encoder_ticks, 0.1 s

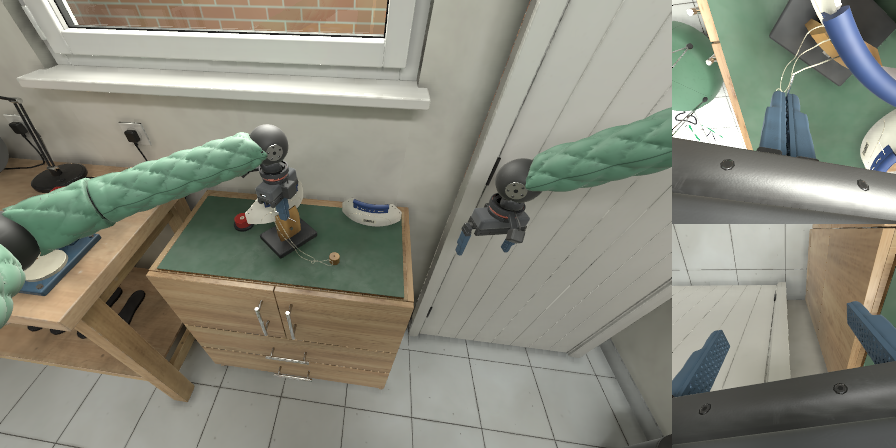R joints -44 125 14 124 93 -47 51, 589 -420 166, 0 0 -100, 0 100 0, 110. L joints 70 37 -77 106 77 -93 -55, 735 81 186, -2 -4 -100, 85 -53 0, 0. Torso joints 762. Base. Camera 145 -10 724, 71 -6 -70, -9 -100 0
1548,3467,2204,3461,3104,1509,2628,110,2844,2465,1175,3255,2920,987,1424,0,762,0,0,2048

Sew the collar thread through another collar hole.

1548,3467,2204,3460,3104,1509,2628,110,2821,2468,1203,3267,2905,992,1666,0,762,0,0,2048
